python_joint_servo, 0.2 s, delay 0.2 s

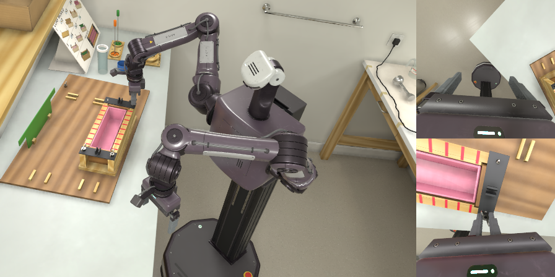R joints 49 143 -74 119 -65 22 -72, 132 -577 137, 0 0 -100, -54 -84 0, 14. L joints 143 6 -127 79 -74 57 153, 509 52 328, 0 0 -100, 0 -100 0, 110. Torso joints 730. Base. Camera 969 508 1280, -58 -43 -69, -71 68 17
right.servo_j([0.862, 2.487, -1.286, 2.072, -1.129, 0.384, -1.250])
right.gripper.move(0.014)
left.servo_j([2.499, 0.097, -2.224, 1.382, -1.295, 0.996, 2.678])
left.gripper.move(0.110)
torso.move(0.730)
base.move(0.000, 0.000, 0.000)

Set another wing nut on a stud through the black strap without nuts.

right.servo_j([0.864, 2.470, -1.314, 2.067, -1.108, 0.362, -1.247])
right.gripper.move(0.000)
